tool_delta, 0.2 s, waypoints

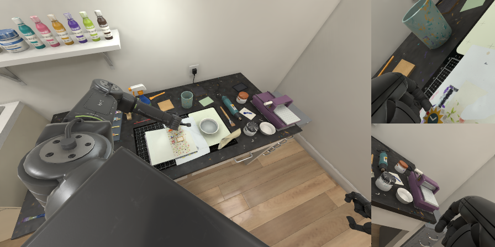R 493 462 8, 7 96 29, 24 -30 92, 22, tips 14 15 90, 14 63 92, 6 37 62, -8 34 55, -18 33 50. L -56 661 452, 0 100 0, 10 0 -100, 16, tips 13 -19 91, 14 -58 92, 5 -38 53, -9 -36 47, -18 -35 43. Base. Head 31 54. Camera 697, 0 81 58, 100 0 0

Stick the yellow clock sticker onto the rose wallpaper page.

R501500500500500500501t500500500i500500500m500500500r500500500l500500500 L502500525500500501485t501496498i501506498m500500500r500500500l500501500 B500499500 E500500
